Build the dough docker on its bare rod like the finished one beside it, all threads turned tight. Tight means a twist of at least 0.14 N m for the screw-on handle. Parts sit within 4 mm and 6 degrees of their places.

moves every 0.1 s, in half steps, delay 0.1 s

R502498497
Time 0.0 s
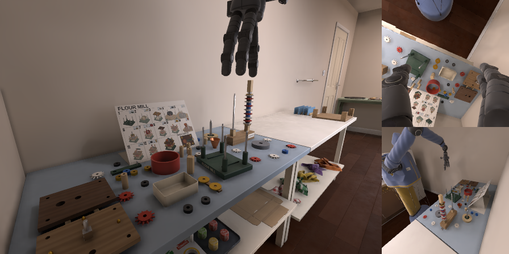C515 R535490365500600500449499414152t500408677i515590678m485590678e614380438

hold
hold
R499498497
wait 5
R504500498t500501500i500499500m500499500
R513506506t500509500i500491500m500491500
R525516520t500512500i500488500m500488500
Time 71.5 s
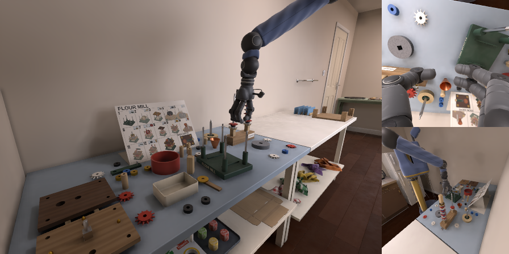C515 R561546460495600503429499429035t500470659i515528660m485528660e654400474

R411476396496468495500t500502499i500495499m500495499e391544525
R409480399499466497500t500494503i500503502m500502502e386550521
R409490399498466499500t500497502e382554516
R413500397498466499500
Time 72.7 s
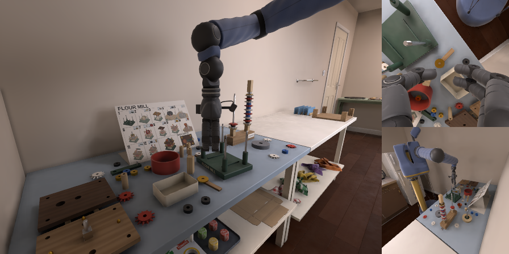C515 R516559390500600500495500400034t500471659i515527660m485527660e571441471

R480564416499482502500
R485558434499488502500
R494556459499492502500
R498550482
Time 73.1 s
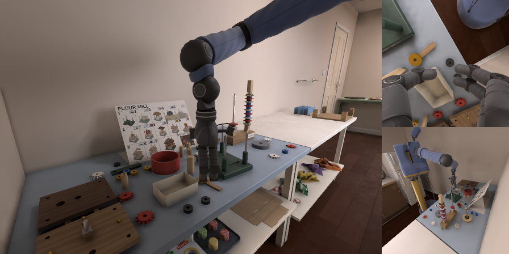C515 R512571375500600500506500400034t500471659i515527660m485527660e558450464

R502540497
R504528498
R503518499
R501510498
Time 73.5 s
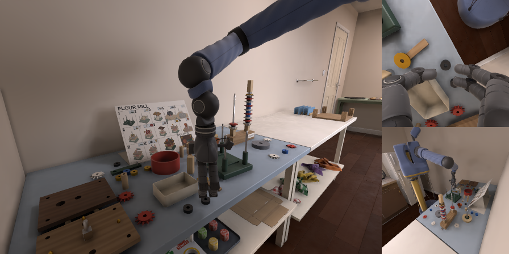C515 R512581372500600500508500400034t500471659i515527660m485527660e555455462

R501502498
hold
R501498498
hold
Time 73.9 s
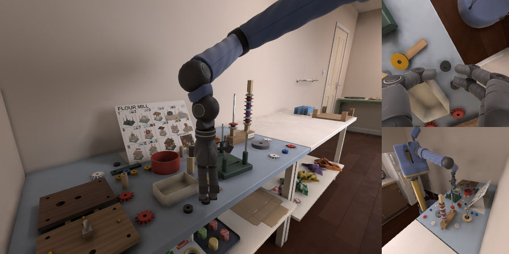C515 R511583372500600500508500400034t500471659i515527660m485527660e555456461

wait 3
R503496499
R506496499
R506496499
hold
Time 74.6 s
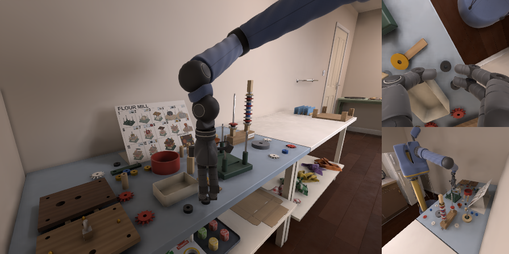C515 R512583372500600500508500400034t500471659i515527660m485527660e555456462

hold
R503508499t500501500
R503522499t500503499i500498499m500498499
R503530499t500501500i500499500m500499500
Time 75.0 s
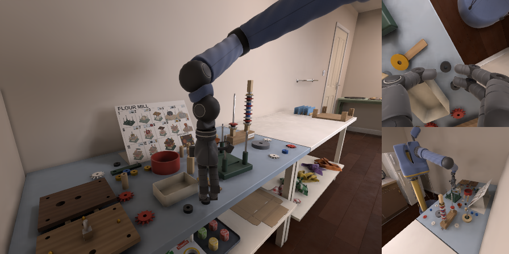C515 R512583372500600500508500400034t500471659i515527660m485527660e556456461

R504530501t500502499i500498499
R504526501t500502499i500498499m500498499
R504520498m500498499
R504512498
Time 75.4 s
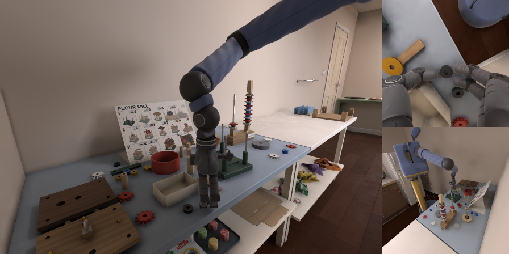C515 R512591373500600500508500400029t500474658i515525659m485526659e555459460

R501504498t500499501i500500501m500500501
R501500498i500501501
hold
Rt500503501i500497501m500497501
Rt500504501i500496501m500496501
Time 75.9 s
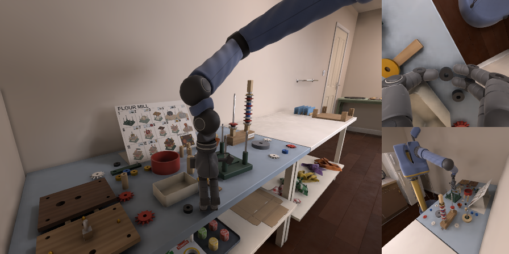C515 R512592373500600500508500400028t500474658i515525659m485525659e555460460

Rm500495500
Rt500504500i500495500m500495500
Ri500495500m500495500
Rt500499500i500499500m500500499
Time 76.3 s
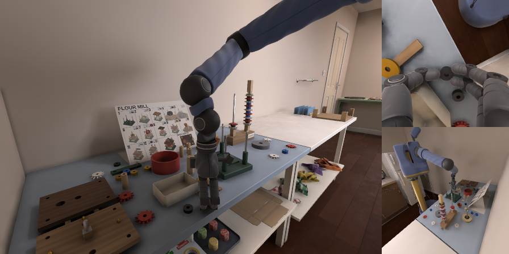C515 R512592373500600500508500400020t500478659i515521660m485520660e555460460

Rt500500499i500499499m500499499
hold
Rt500503499i500498499m500497499
hold
